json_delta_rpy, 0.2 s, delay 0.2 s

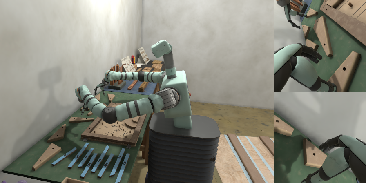R 696 -264 64, -1 0 -100, 98 -17 -1, 77, tips 13 -6 105, 18 84 106, 4 84 105. L 665 93 64, 23 4 -97, -13 99 1, 62, tips 13 -2 105, 18 -76 105, 3 -77 105. Base. Camera 73 1218 638, 18 -93 -32, -98 -21 4

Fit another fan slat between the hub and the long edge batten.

{"left": {"position": {"x": 2.7, "y": 2.0, "z": -1.4}, "rotation": {"roll": -0.1, "pitch": -0.4, "yaw": 0.8}, "grip": 0.78}}
